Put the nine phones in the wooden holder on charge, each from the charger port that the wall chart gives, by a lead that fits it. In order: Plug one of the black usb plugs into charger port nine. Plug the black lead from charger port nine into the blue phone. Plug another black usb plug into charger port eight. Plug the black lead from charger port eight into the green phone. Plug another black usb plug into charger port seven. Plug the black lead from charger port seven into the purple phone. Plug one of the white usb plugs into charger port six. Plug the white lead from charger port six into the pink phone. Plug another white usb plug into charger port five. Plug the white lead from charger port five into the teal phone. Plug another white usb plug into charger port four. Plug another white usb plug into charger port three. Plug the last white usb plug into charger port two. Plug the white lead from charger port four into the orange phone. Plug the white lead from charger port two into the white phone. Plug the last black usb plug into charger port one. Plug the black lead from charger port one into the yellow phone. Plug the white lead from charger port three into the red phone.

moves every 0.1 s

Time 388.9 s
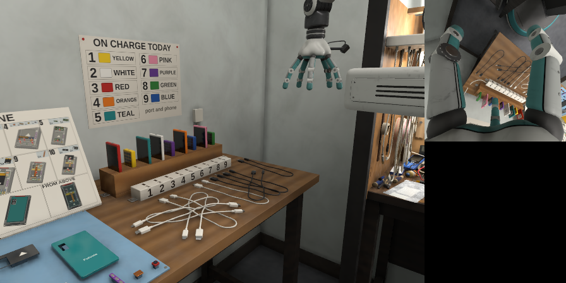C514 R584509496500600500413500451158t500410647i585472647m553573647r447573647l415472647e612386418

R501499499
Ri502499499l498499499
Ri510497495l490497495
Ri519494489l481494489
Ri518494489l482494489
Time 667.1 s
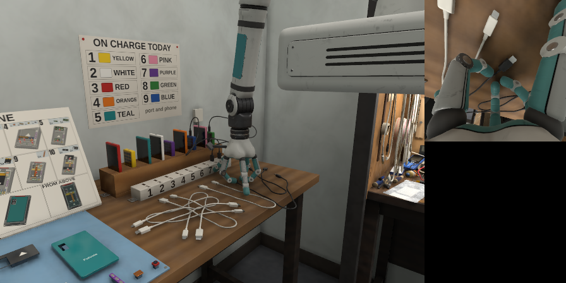C514 R519587467500600499593500537020t500482632i613464629m510514633r489515632l387463629e534427440

R501507499
R501503499
hold
hold
Rt500503500m498498500r502497500
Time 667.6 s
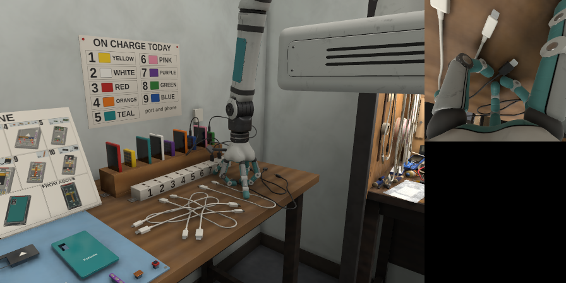C514 R519588467500600500593500537020t500482632i613464629m510514632r489515632l387463629e534428440

Rt500505500m497496500r503496500
hold
Rt500504500m498496500r503496500
Rt500504500m498496500r503496500
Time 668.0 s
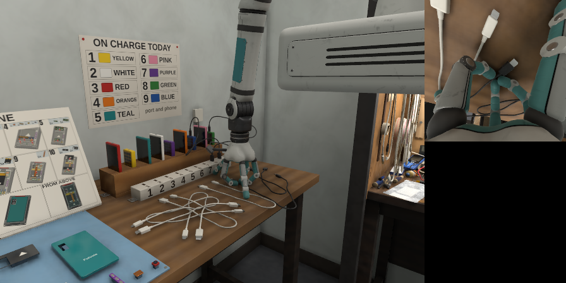C514 R519588467500600500593500537009t500487632i613464629m507510632r493510632l387463629e534429440

Rt500504501m497496501
Rt500504501r503496501
Rt500504500m496497500
Rt500505500m496495502r504496501
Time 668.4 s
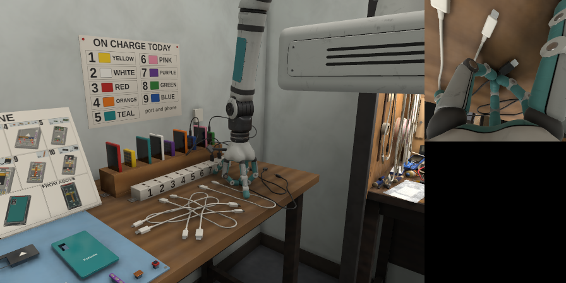C514 R519588467500600500593500537003t500491633i613464629m506507633r493507633l387463629e534428440

Rt500506499m497498500r505495501
Rt500501499m499500499r505494501
Rt500503497m497498498r503498497
Rt500506495i498501502m495494497r505496495l502501501
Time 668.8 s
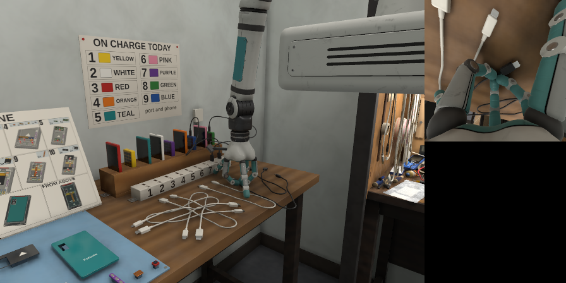C514 R520588467500600500593500537000t500491634i613464629m506506634r494505635l387463629e534428440

Ri496501503l503501502
Rt500507495i496501504m495494497r505496496l503501503
Rt500507495i495501504m494495496r505495495l504501503
Rt500508494i495501504m494494496l504501504
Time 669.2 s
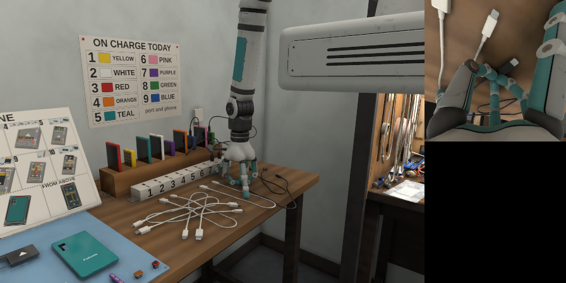C514 R520588467500600500593500537000t500492634i609465633m505505634r494506634l391464633e534428440

Ri498501502m494494495r506494494l505502504
Rt500509493i501500499l505502504
Rm493493495l503501502
R501502499500500500500t500510492i500500499m493493494r507493493l504501503
